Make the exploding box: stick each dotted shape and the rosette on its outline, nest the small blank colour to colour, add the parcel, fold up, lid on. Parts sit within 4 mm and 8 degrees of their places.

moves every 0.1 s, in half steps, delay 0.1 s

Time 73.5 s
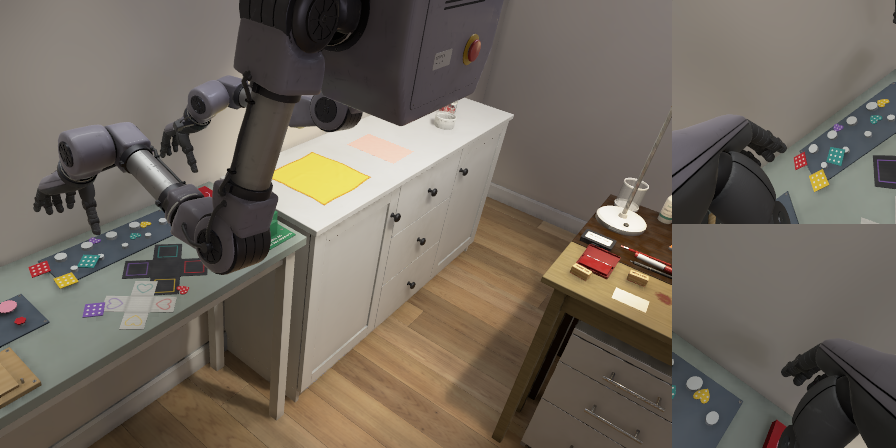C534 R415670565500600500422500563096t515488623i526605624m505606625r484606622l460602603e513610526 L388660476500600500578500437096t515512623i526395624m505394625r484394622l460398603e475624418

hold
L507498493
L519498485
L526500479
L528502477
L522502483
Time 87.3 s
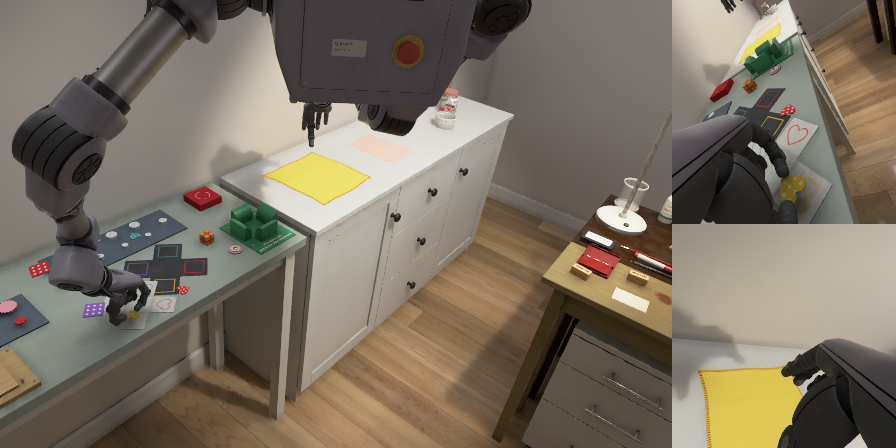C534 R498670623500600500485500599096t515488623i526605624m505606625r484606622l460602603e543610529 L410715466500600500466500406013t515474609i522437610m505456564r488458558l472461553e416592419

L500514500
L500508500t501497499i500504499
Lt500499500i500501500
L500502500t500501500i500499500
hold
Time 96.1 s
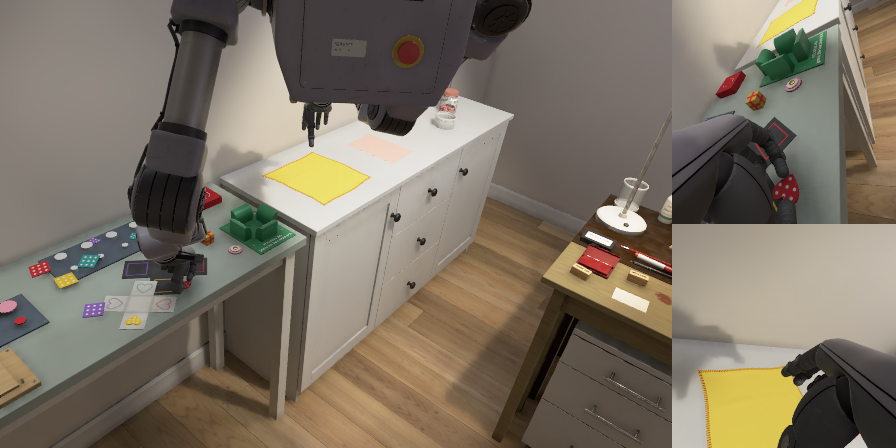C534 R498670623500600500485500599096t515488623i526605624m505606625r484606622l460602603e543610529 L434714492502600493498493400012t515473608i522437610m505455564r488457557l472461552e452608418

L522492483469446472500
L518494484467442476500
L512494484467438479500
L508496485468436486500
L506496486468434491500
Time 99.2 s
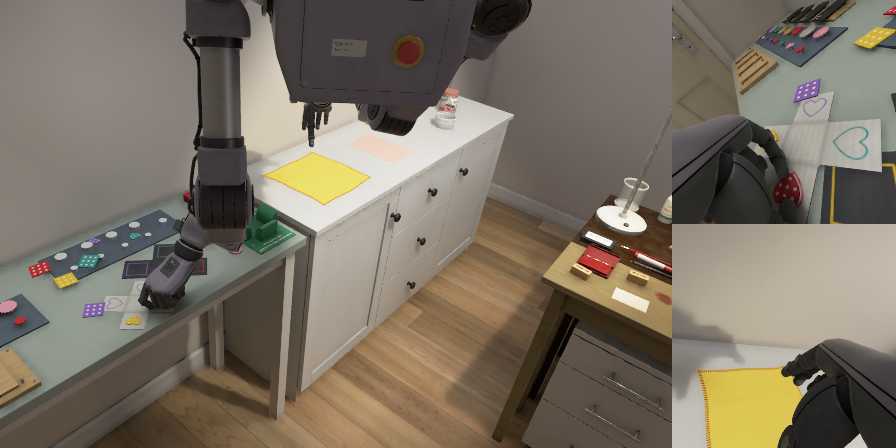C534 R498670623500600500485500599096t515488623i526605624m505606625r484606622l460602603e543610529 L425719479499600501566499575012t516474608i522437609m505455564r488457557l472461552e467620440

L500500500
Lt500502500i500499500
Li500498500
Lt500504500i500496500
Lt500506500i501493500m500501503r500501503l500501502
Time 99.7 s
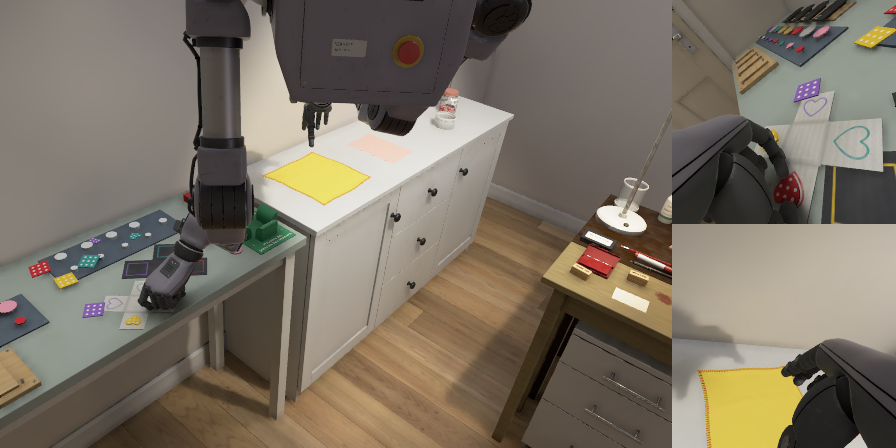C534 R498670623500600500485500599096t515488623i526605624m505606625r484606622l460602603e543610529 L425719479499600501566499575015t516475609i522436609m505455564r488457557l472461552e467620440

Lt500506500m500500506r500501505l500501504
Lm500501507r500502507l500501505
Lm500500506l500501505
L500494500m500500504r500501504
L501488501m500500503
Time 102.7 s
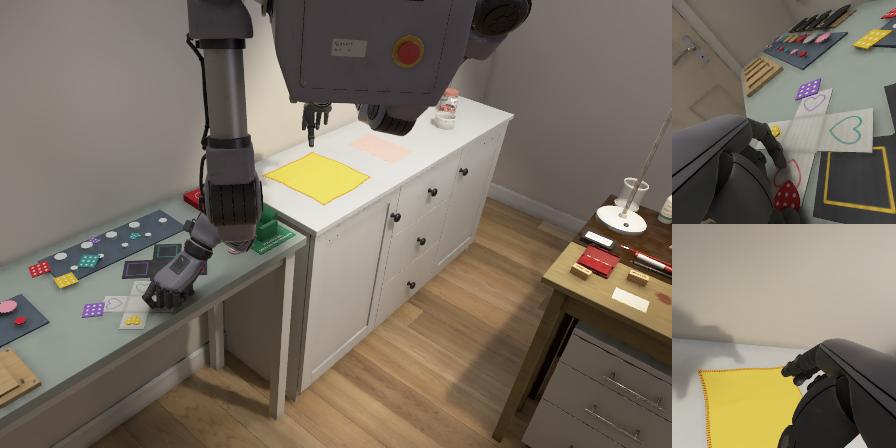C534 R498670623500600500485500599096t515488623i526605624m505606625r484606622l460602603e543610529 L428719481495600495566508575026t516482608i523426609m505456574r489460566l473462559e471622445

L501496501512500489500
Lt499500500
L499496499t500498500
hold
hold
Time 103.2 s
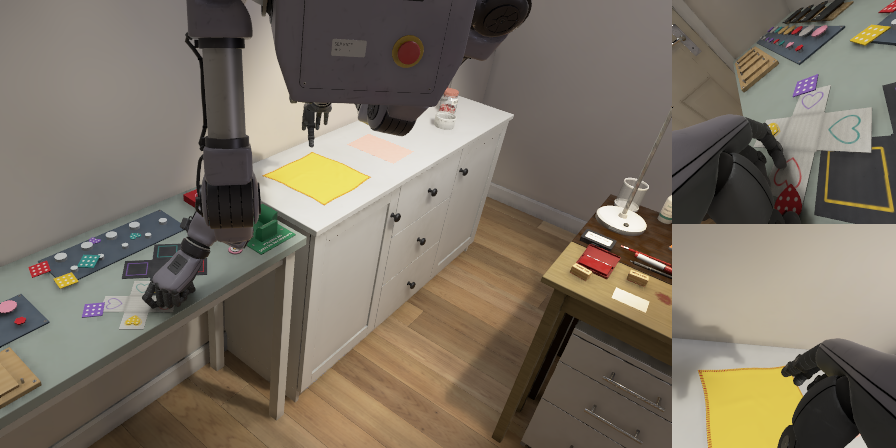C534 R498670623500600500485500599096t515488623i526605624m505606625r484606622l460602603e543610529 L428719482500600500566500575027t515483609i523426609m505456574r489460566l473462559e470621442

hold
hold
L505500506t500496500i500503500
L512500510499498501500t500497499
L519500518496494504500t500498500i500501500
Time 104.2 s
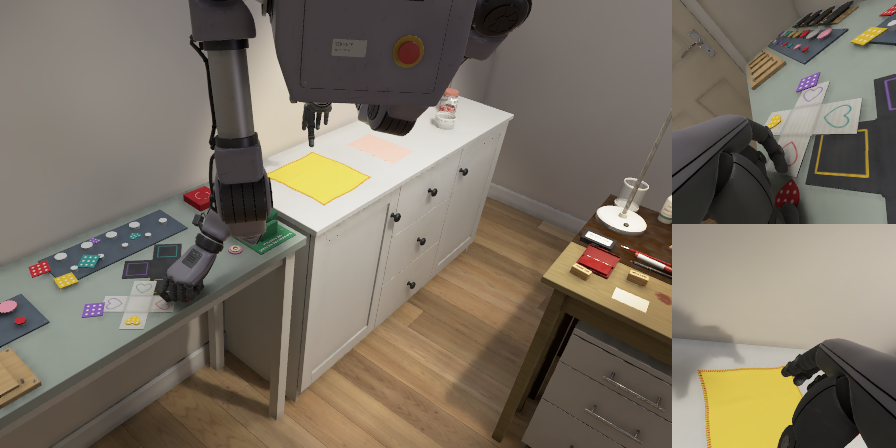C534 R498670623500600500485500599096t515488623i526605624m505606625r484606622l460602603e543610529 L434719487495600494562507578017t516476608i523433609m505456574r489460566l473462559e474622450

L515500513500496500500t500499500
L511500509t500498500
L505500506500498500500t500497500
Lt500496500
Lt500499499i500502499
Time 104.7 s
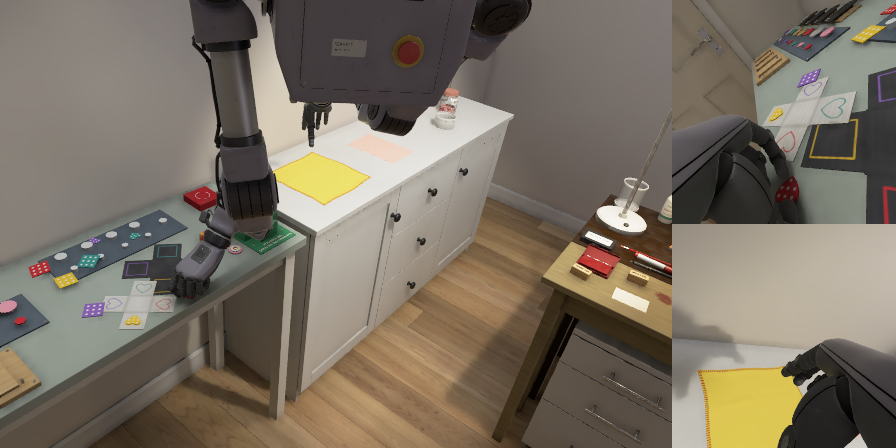C534 R498670623500600500485500599096t515488623i526605624m505606625r484606622l460602603e543610529 L437718490495600493559508580011t516473609i522437609m505456574r489460566l473462559e476623454

Lt500497498i499505498m500500498r500500498l500500498
Lt500499500i500502500m500500501r500500501l500500501
Li500499501m500500501r500500501l500500501
Lt500497500i500501500m500500499r500501500l500500501
Lt500498501i500499501m500500501r500501500
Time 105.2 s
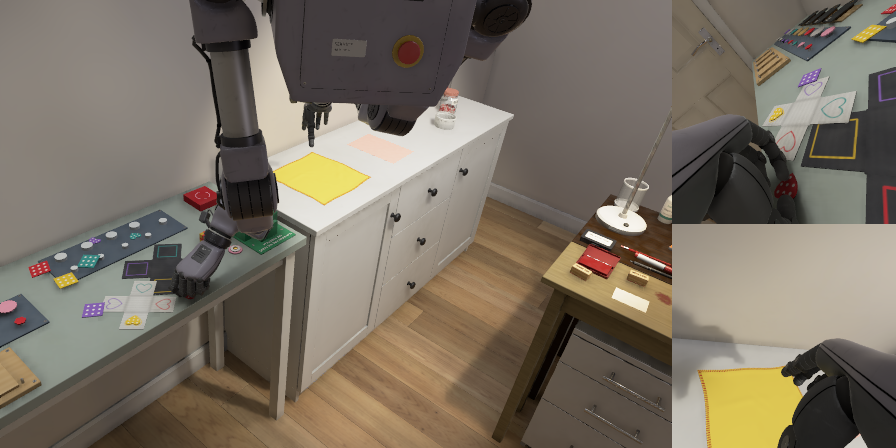C534 R498670623500600500485500599096t515488623i526605624m505606625r484606622l460602603e543610529 L438718490495600493559509580006t516470608i522441608m505457574r489460565l473462559e476623454

L500502500t500498500i500502500m500500499r500500499
L500506500i500499501m500500501r500500501
L500506500
L499504501t499502500i500497500
L499502501t500506500i501494500
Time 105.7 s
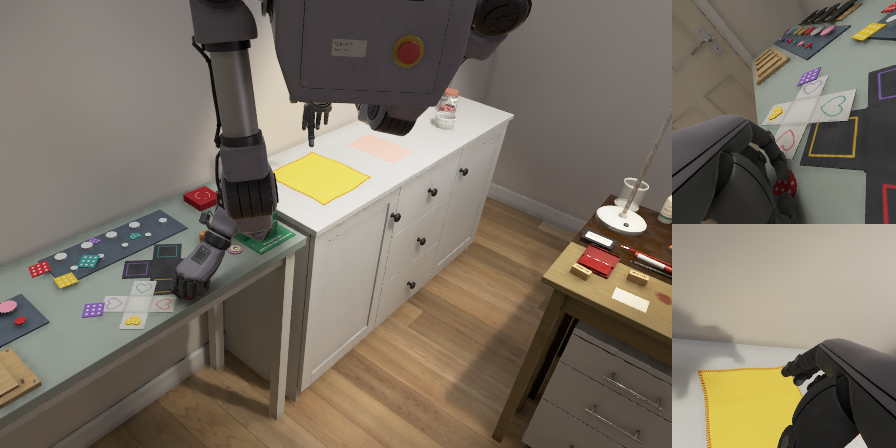C534 R498670623500600500485500599096t515488623i526605624m505606625r484606622l460602603e543610529 L438719490495600493559509580004t516467608i522440609m505457574r489460566l473462559e476623454

Li501493500
Li500496500
Lt500503501
Lt500503501
Lt499505501i500499500
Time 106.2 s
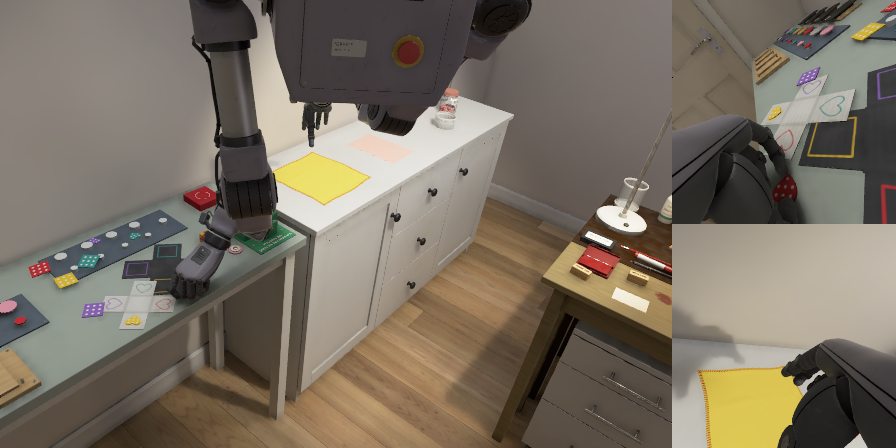C534 R498670623500600500485500599096t515488623i526605624m505606625r484606622l460602603e543610529 L437719490495600493559509580013t516472608i523434609m505456574r489460566l473462559e476623454

L500496500t499509502i500495500
L501490499501500499500t500511501i501493500
L501482499509500495500t500507500
L499478496513500491500t500501499
L497478497512500492500t500498499
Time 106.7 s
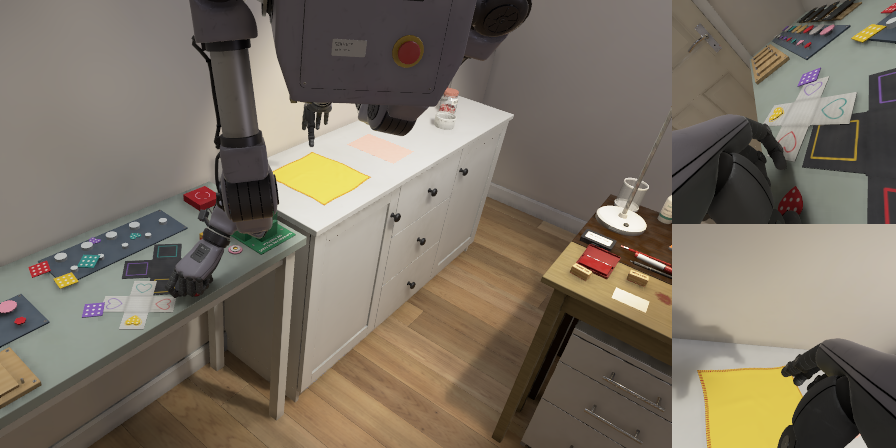C534 R498670623500600500485500599096t515488623i526605624m505606625r484606622l460602603e543610529 L438717490497600497559504580027t515483609i523427609m505456574r489460566l473462559e476623452

L497480500
L501488501
Lt500499500
L500500500
hold
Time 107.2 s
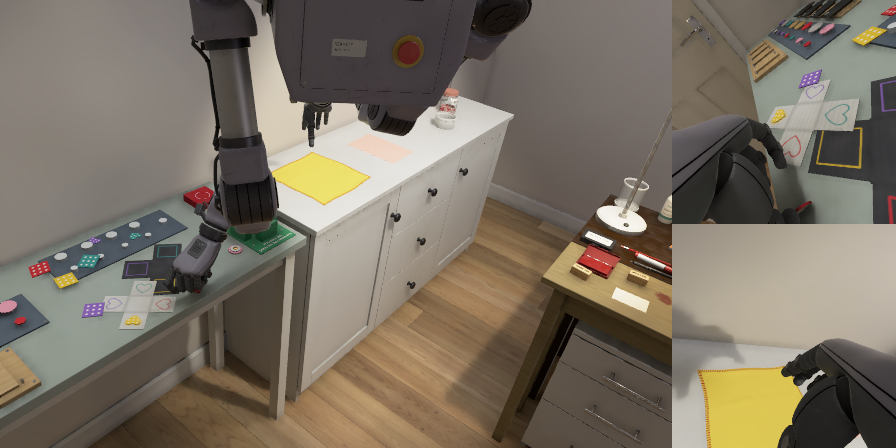C534 R498670623500600500485500599096t515488623i526605624m505606625r484606622l460602603e543610529 L438714490500600500559500580025t515481608i523427609m505456574r489460566l473462559e477621447

hold
hold
hold
L505502506500496500500t500499500
L512506513499492501500t500496500i500504500
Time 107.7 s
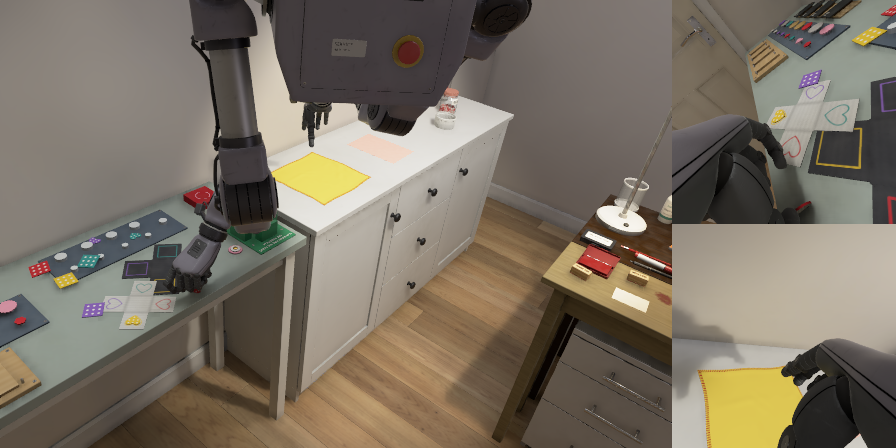C534 R498670623500600500485500599096t515488623i526605624m505606625r484606622l460602603e543610529 L437714490500600500559500581024t515481608i523427609m505456574r489460566l473462559e477621447

L516510521499488501500t500495500i499505500
L516514521496488501500
L513514518496492501500i499505500
L514514515496496501500i500505500
L512512513497500503500t500499500i500505500
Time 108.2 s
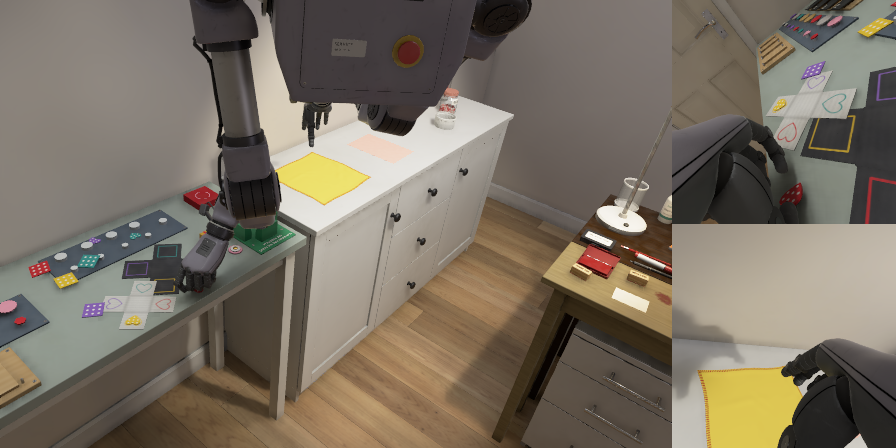C534 R498670623500600500485500599096t515488623i526605624m505606625r484606622l460602603e543610529 L441716494499600498553502585017t515476608i523432609m505456574r489460566l473462559e477623454

L508510512497500503500t500498500
L505506509t500497500
L503502506t500496500
Lt500500499
Lt500498499i500503499m500500499r500500499
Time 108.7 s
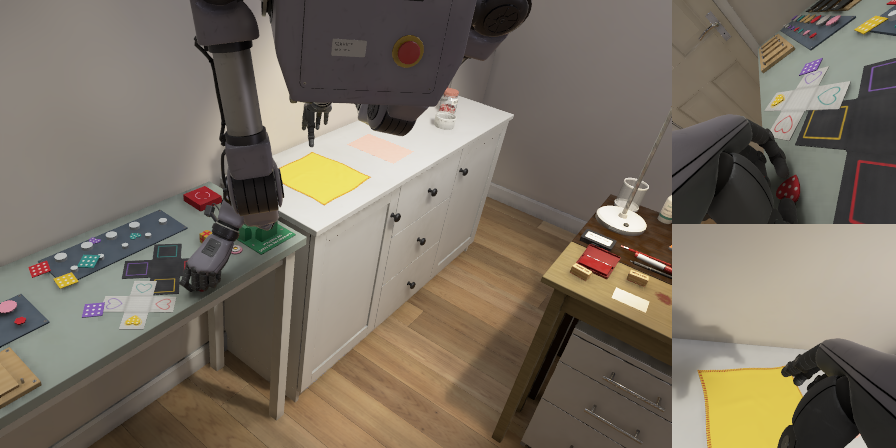C534 R498670623500600500485500599096t515488623i526605624m505606625r484606622l460602603e543610529 L443718497497600496552505585011t516472608i522437609m505456574r489460566l473462559e478624459

Lt500500501i500501500m500500501r500499500
Lt500496501i500502501m500500501
Lt500496501i500501501
L500500500499500501500t500498499i500503499m500500499r500500499
Li500501500m500500499r500501500
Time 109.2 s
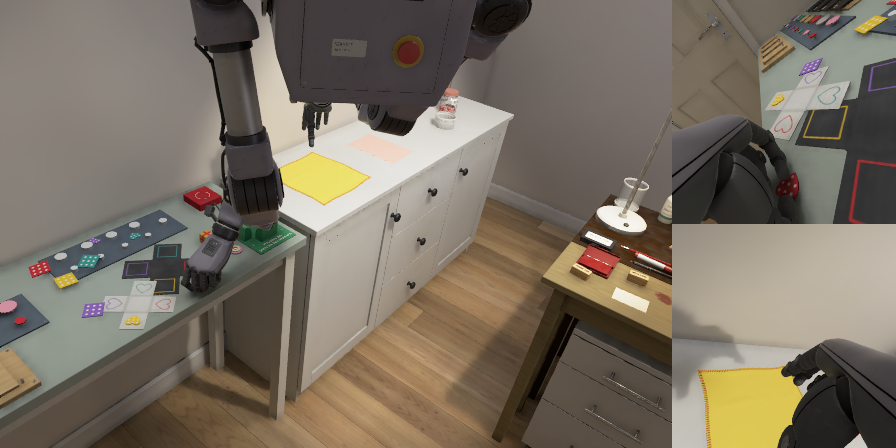C534 R498670623500600500485500599096t515488623i526605624m505606625r484606622l460602603e543610529 L443718497497600496552505585006t516469609i522439610m505457575r489459566l473462559e478624459

Li500501499
L500502500501500499500t500497499i500503499m500500499r500500499l500500499
L500504500504500496500t500498500i500499500m500500501r500499500l500500501
L499506499509500495500t500499501r500499500
L499508499510500493500m500500501r500500501l500500501
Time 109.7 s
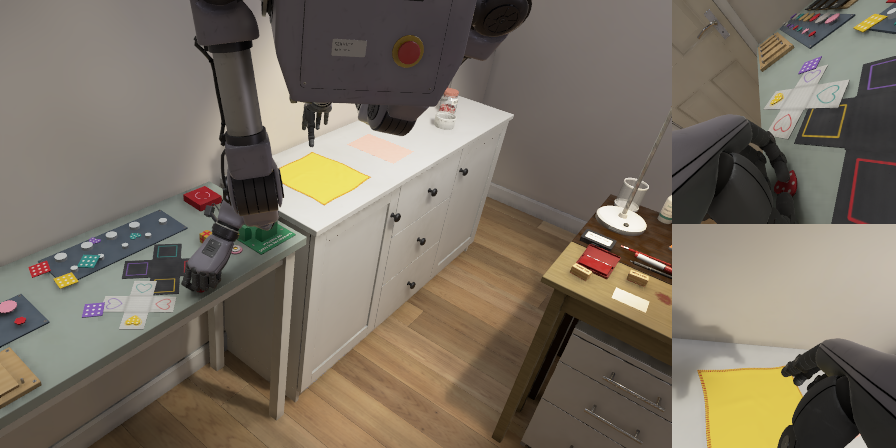C534 R498670623500600500485500599096t515488623i526605624m505606625r484606622l460602603e543610529 L443719497499600497552503585003t516467607i522441609m505457574r489460566l473462559e478624459

L499508499509500495500
L500506500506500497500i500499501
Li500499502
L500506500501500499500
Li500498503
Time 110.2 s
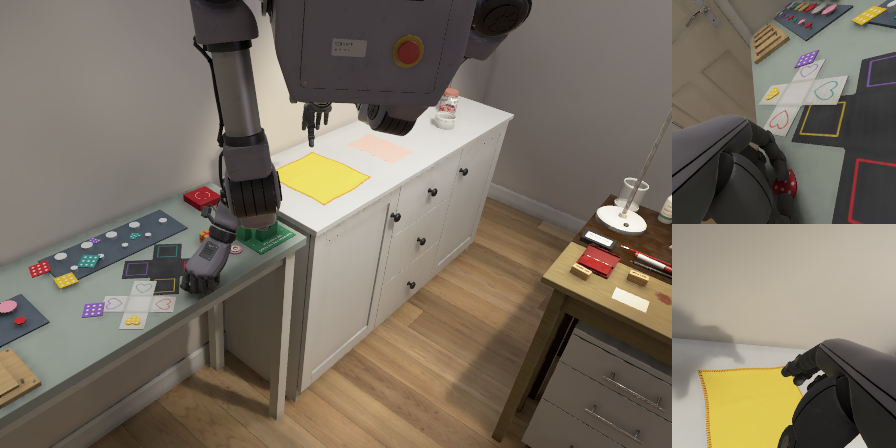C534 R498670623500600500485500599096t515488623i526605624m505606625r484606622l460602603e543610529 L443720497501600503552497585004t515468608i522441608m505457575r489460566l473462560e477623456

Lt500499500
hold
L501506501t500501500i500495504
L503504503503500497500t500505500i501490504
L504504504504500496500t500508500i501487503
L505504506506500495500t500506500i501486503
L504504504506500495500i501487503
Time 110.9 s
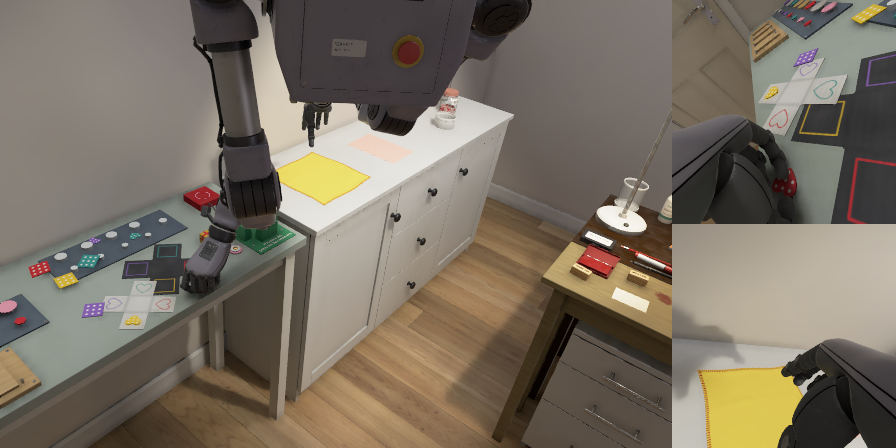C534 R498670623500600500485500599096t515488623i526605624m505606625r484606622l460602603e543610529 L443719497502600505552495585010t515472608i522438608m505457575r489460566l473462560e477623455

Li501490504
L503504500t500502500i501489504
L503500500497500500500t500506501i501485503
L501494499494500503500i501485503
L501490499491500505500t500504500i501488502
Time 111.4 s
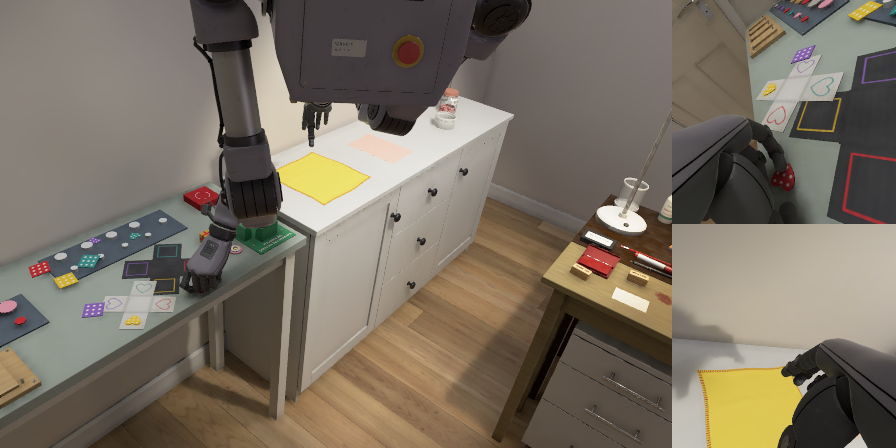C534 R498670623500600500485500599096t515488623i526605624m505606625r484606622l460602603e543610529 L444719499504600507552492585017t515476608i523430609m505457575r489460566l473462560e478623455

L501486501490500507500i500501500
L501488504491500505500i499508499
Li499509499
Li499506499
hold
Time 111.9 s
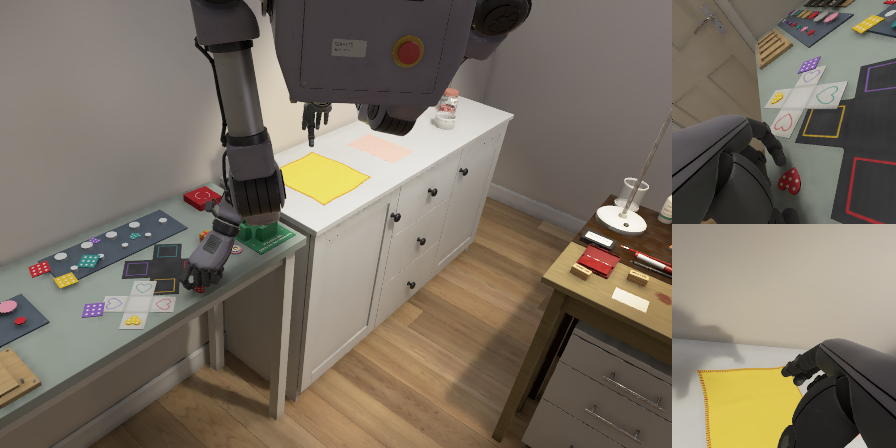C534 R498670623500600500485500599096t515488623i526605624m505606625r484606622l460602603e543610529 L444716498500600500552500586026t515481608i524424611m505457575r489460566l473462560e479623457

L499502499500502500500
L493508493500510500500
L488512487500516500500
L488514487501514499500
L490512492
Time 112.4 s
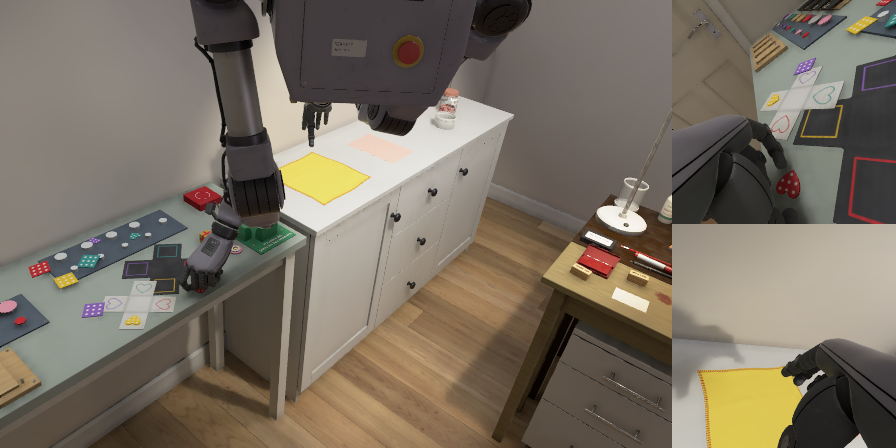C534 R498670623500600500485500599096t515488623i526605624m505606625r484606622l460602603e543610529 L443718497500600500557500582024t515481608i523427610m505457575r489460566l473462560e478623456

L494510497
L497508500
hold
L501504501
Lt500499500i500501500
Lt500496500i499505500
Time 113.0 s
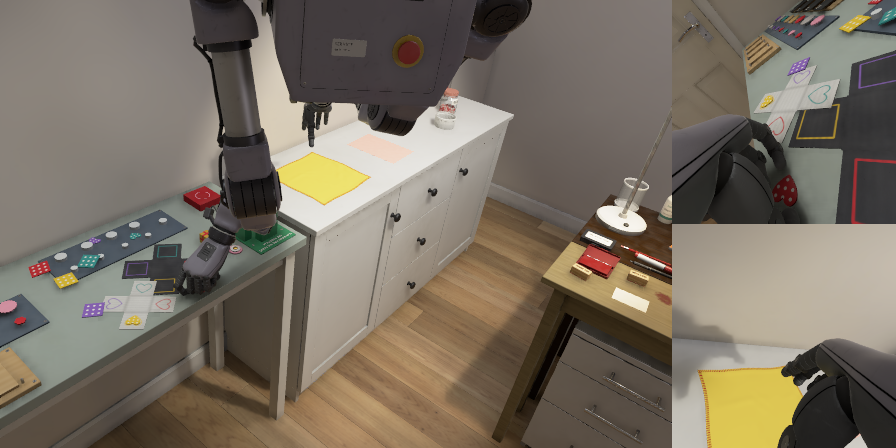C534 R498670623500600500485500599096t515488623i526605624m505606625r484606622l460602603e543610529 L441720496500600500559500581024t515481608i523427609m505457575r489460566l473462560e477623455

hold
Lt500496501
Li499504501
Lt500497501i499504501
Li500504500
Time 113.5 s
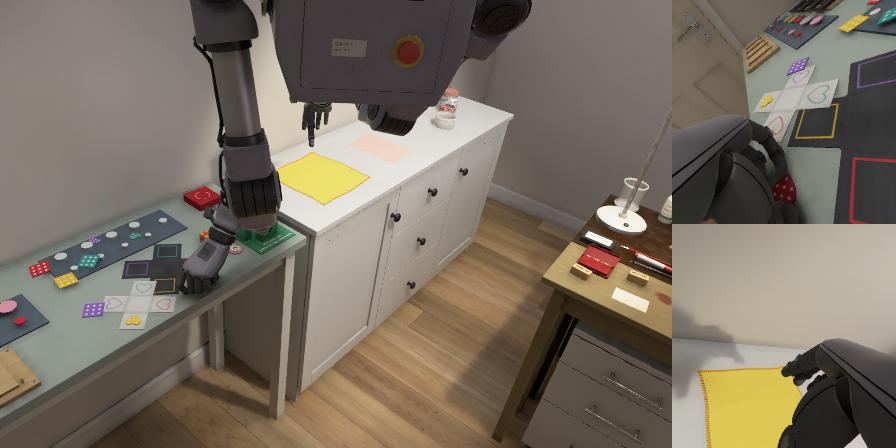C534 R498670623500600500485500599096t515488623i526605624m505606625r484606622l460602603e543610529 L441720496500600500559500581018t515477608i523433609m505457575r489460566l473462560e477623455

Lt500497500i499505500
Lt500497500i499505500
Lt500497500i500499500
Lt501500500i500501500
Lt501498499i500503499m500500498r500500498l500500498
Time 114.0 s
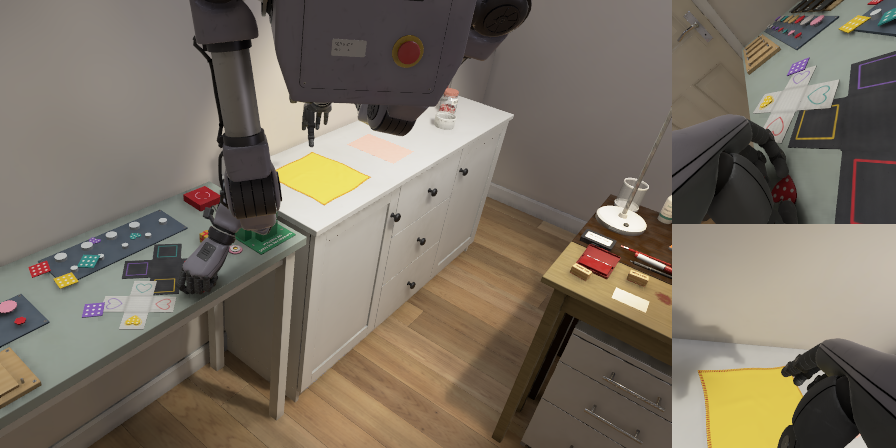C534 R498670623500600500485500599096t515488623i526605624m505606625r484606622l460602603e543610529 L441720496500600500559500581013t515474608i522437609m505457575r489460566l473462560e477623455

Lt501498499i500505498m500500497r500500497
Lt501496499i500505499m500500497l500500497
Lm500500497r500500497
Lm500500497r500500497l500500498
Lm500500497l500500498
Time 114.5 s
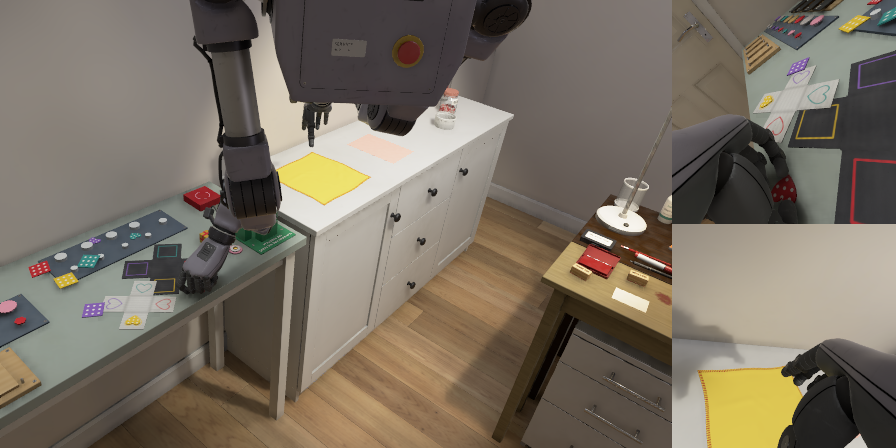C534 R498670623500600500485500599096t515488623i526605624m505606625r484606622l460602603e543610529 L441720496500600500559500581012t515474608i522437609m505456571r489460563l473462557e477623455

L503502500m500500497r500500497l500500498
L503498500
L503492500m500500497r500499497l500499498
L501486501
L499478499
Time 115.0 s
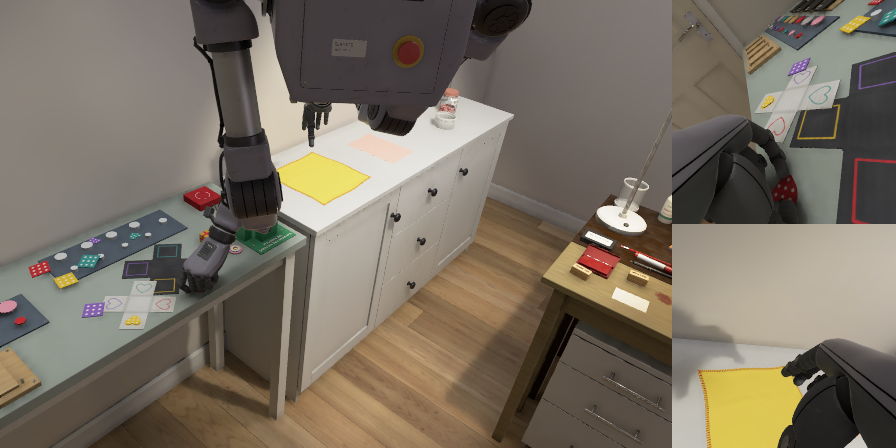C534 R498670623500600500485500599096t515488623i526605624m505606625r484606622l460602603e543610529 L442719496500600500559500581012t515474608i522437610m505456567r488459558l473462554e478623455

L492476491m500499498r500499499l500499499
L481476482499502501500
L460482466499506501500
L446488449500510500500
L439496439500512500500
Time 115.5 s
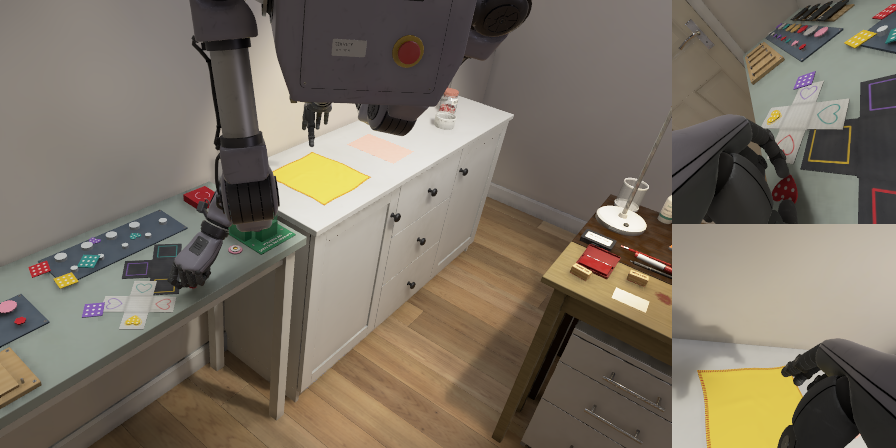C534 R498670623500600500485500599096t515488623i526605624m505606625r484606622l460602603e543610529 L436713491500600500561500579013t515474608i522437610m505455564r488458557l472461553e477622449

L440502444500510500500
L454510458500508500500
L470516473
L488512487500502500500
hold
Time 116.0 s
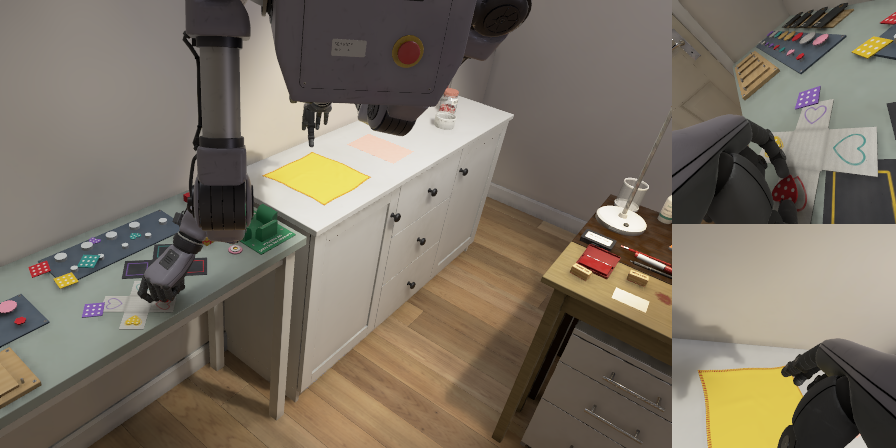C534 R498670623500600500485500599096t515488623i526605624m505606625r484606622l460602603e543610529 L425715480500600500567500575013t515474608i522437610m505455564r488458557l472461553e468620439

hold
hold
L501512501500498500500
L500522500500494500500
L500522500
L500512500t500498499i500504498
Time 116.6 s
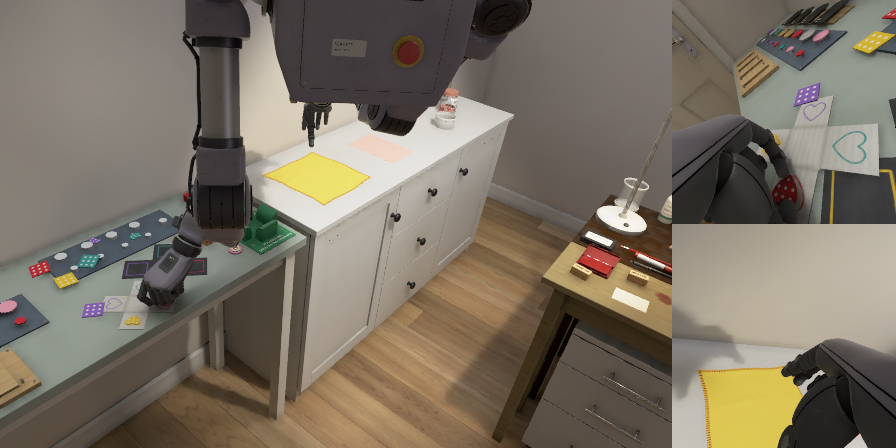C534 R498670623500600500485500599096t515488623i526605624m505606625r484606622l460602603e543610529 L424718480500600500565500576013t515474608i522437610m505455564r488458557l472461553e467620440

Lt500499500i500501500
Lt500501500i500499500
hold
Lt500502500i500498500
Li500498500
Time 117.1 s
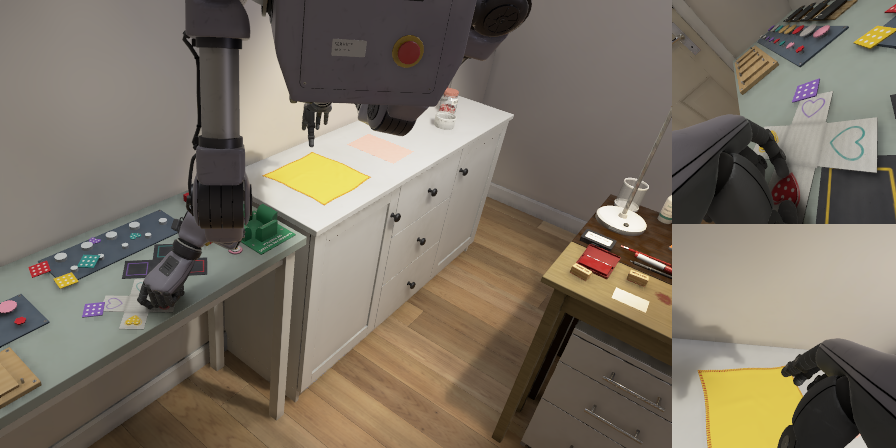C534 R498670623500600500485500599096t515488623i526605624m505606625r484606622l460602603e543610529 L424719480500600500565500576014t515474608i522437610m505455564r488458557l472461553e466621441

Lt500504500i500496500
Lt500506500i501493500m500501503r500501503l500501502
Lt500504500m500501506r500501505l500501504
Lm500500506r500501505l500501505
Li500498500m500500506r500501505l500501504
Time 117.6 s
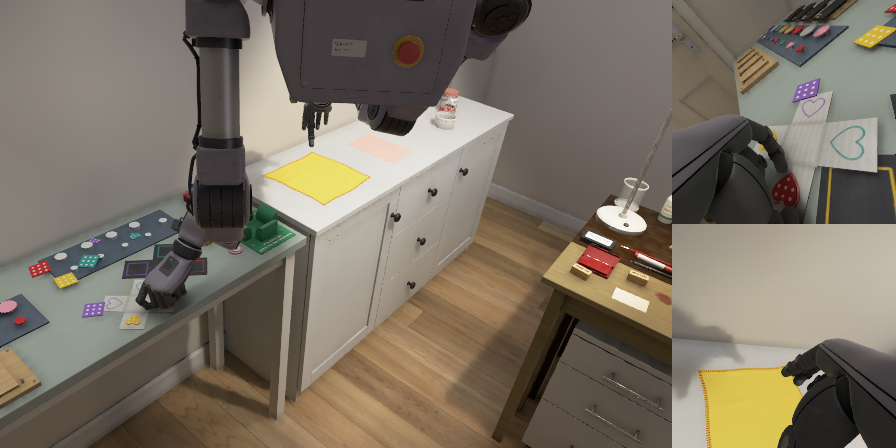C534 R498670623500600500485500599096t515488623i526605624m505606625r484606622l460602603e543610529 L424719480500600500565500576022t515480608i523430610m505456567r488459560l473462555e466621441

Lm500500504r500501504l500501503
Li500499500m500500503
Lm500500502r500500502
hold
Li500501500
L500494500
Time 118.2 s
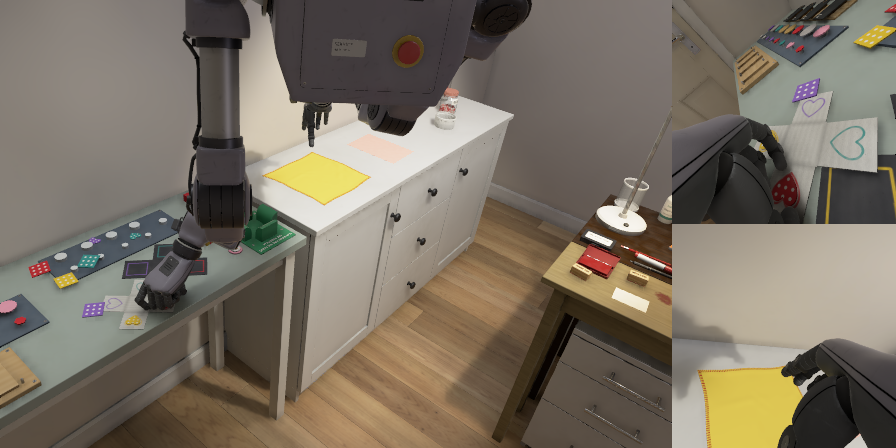C534 R498670623500600500485500599096t515488623i526605624m505606625r484606622l460602603e543610529 L424719480500600500565500576023t515480608i523428610m505456574r489460566l473463559e466621441

L501488501501500499500
L508488506510500491500t500499500
L515490511521500484500
L521494511525500480500t500498500
L522496512525500480500
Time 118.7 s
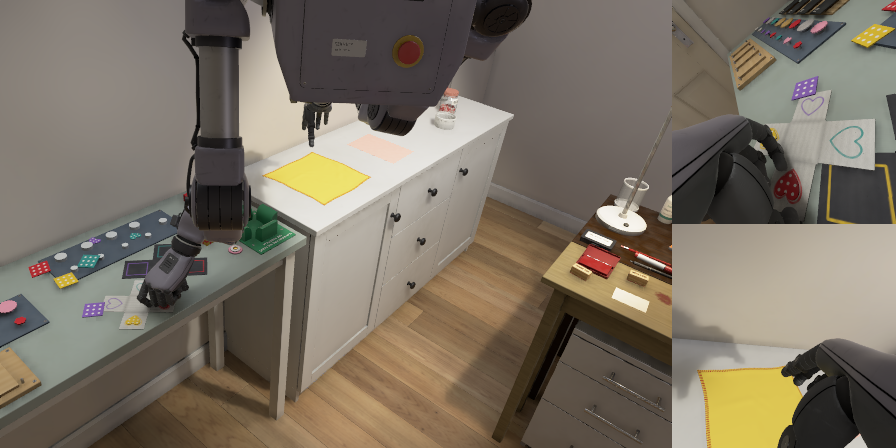C534 R498670623500600500485500599096t515488623i526605624m505606625r484606622l460602603e543610529 L426717481506600507565491576022t515480608i523429610m505456574r489460566l473463559e466619437

L515498511516500485500
L505498506507500493500
hold
L500500500
hold
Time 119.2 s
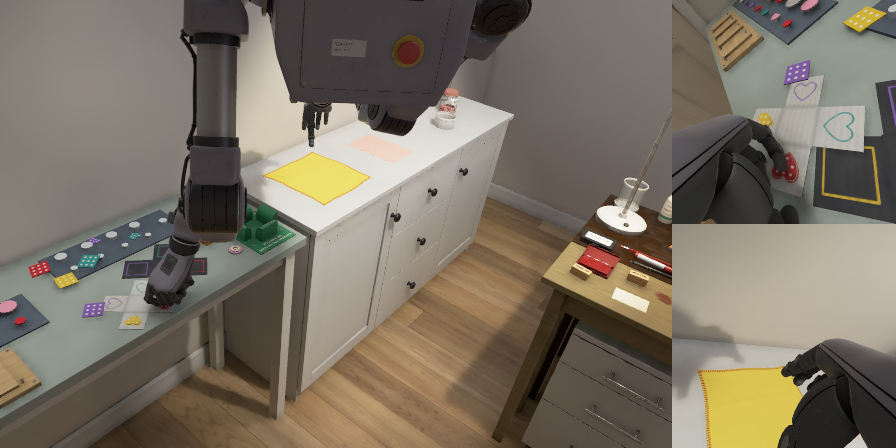C534 R498670623500600500485500599096t515488623i526605624m505606625r484606622l460602603e543610529 L430716484516597518563476574021t515478608i523429610m505456574r489460566l473463559e466617432

L499504499
L499508499
L497512500
L500512500
Li500499501
Li500497502
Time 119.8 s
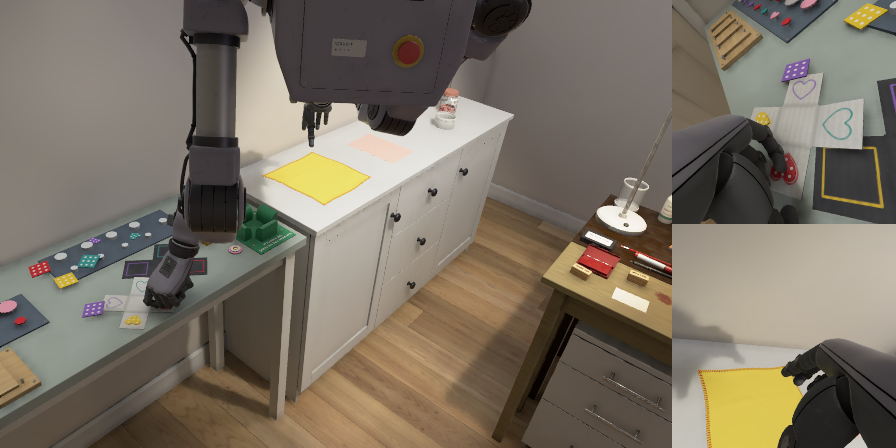C534 R497670623500600500485500599096t515488623i526605624m505606625r484606622l460602603e543610529 L429718483515597518563476574020t515478608i523431608m505456574r489460566l473463559e465617433

Li500496502
L501506501i500496503
Li500495503
L501506501
Li500494504
L501500501
L500492503t500502500i500492504
L490482509501504501500i501491503
